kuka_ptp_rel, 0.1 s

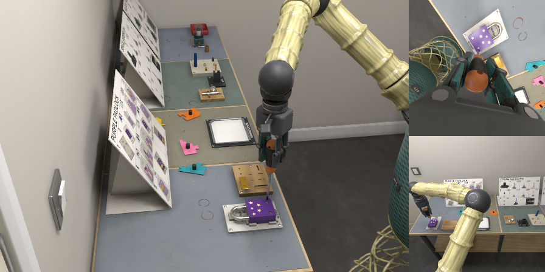R joints 130 21 74 107 -52 -82 24, 581 86 202, -3 -1 -100, 80 -60 -2, 30. Torso joints 478. Base. Camera 679 1081 930, 7 -83 -56, -100 -8 -1

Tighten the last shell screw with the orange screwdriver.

PTP_REL {A1 -1.89, A2 0.27, A3 2.24, A4 -0.04, A5 -1.72, A6 -1.89, A7 -10.77}
GRIP(21.0)
